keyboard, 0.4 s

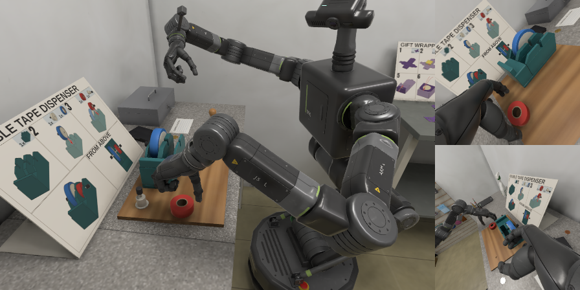R -95 264 854, 63 58 -51, -72 20 -67, 35, tips 15 22 125, 24 72 126, 6 72 125, -10 40 66, -21 39 60. L -88 437 478, 1 100 3, 91 1 -40, 84, tips 15 3 125, 24 -96 126, 6 -96 126, -10 -40 66, -21 -39 59. Base. Camera 513, 0 53 85, 100 -1 0

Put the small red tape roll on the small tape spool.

L> d2 f9 k1 e1 x1
